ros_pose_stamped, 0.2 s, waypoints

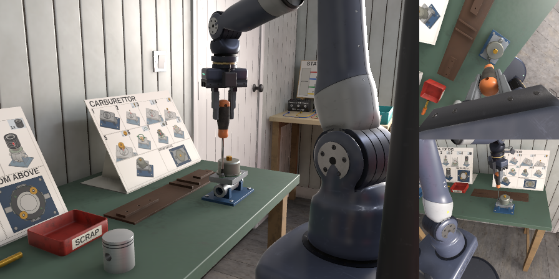R 447 -116 240, 3 -2 -100, -51 -86 0, 31. Base. Camera -160 664 382, 63 -75 -21, -77 -64 0
pose: {position: {x: 0.4467, y: -0.1159, z: 0.2400}, orientation: {x: 0.964, y: -0.265, z: 0.018, w: 0.005}}
gripper: {position: 0.0314}
base: {forward: 0.0000, left: 0.0000, turn_left: 0.000}

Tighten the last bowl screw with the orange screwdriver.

pose: {position: {x: 0.4478, y: -0.1164, z: 0.2378}, orientation: {x: 0.865, y: -0.501, z: 0.013, w: 0.007}}
gripper: {position: 0.0218}
base: {forward: 0.0000, left: -0.0001, turn_left: 0.000}
